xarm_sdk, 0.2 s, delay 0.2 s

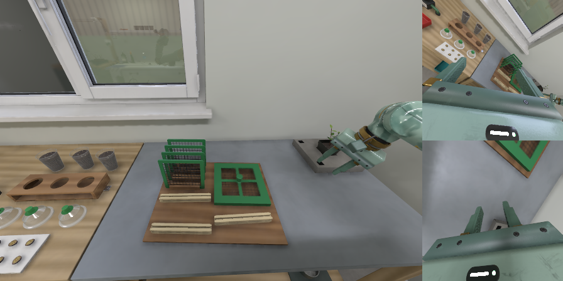R 406 -517 166, 30 16 -94, 87 36 34, 44. L 302 364 425, 84 -22 -50, 1 -91 42, 110. Base. Head -19 35. Camera 187 -28 522, 77 -26 -58, -32 -95 0
right.set_servo_cartesian([406.4, -516.5, 165.7, 159.9, -1.7, 113.3])
right.set_gripper_position(340)
left.set_servo_cartesian([302.2, 364.2, 424.6, 139.5, -49.2, 33.7])
left.set_gripper_position(850)
base.move(0.0, 0.0, 0.0)
head.move(-18.6, 35.2)

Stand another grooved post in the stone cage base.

right.set_servo_cartesian([396.8, -439.8, 146.8, 162.5, -16.7, 103.8])
left.set_servo_cartesian([302.4, 364.2, 424.5, 139.5, -49.2, 33.7])
